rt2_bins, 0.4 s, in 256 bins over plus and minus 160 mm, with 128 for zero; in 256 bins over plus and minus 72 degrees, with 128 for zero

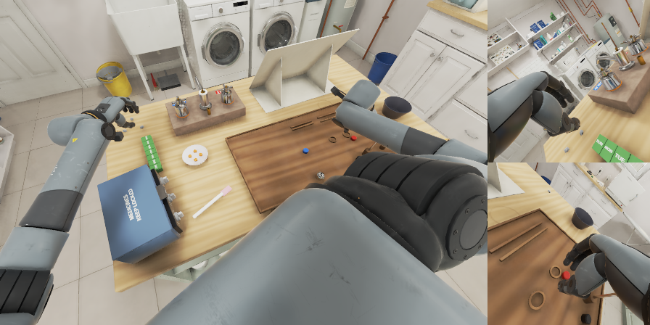R 241 -708 76, 1 1 -100, -18 -98 -1, 30, tips 17 23 124, 26 70 125, 6 70 124, -13 40 67. L 744 -79 148, 33 -33 -89, -62 63 -47, 32, tips 17 -23 124, 26 -71 125, 6 -71 124, -15 -71 121. Base. Head -40 57. Camera 104 -46 634, 42 -36 -83, -65 -76 0

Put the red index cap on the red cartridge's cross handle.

0 110 115 109 126 127 119 177 128 128 128 128 128 128 128 128 128 128 128 128 128 128 128 128 128 128 171 128 128 128 128 128 128 128 128 128 128 128 128 128 128 128 128 128
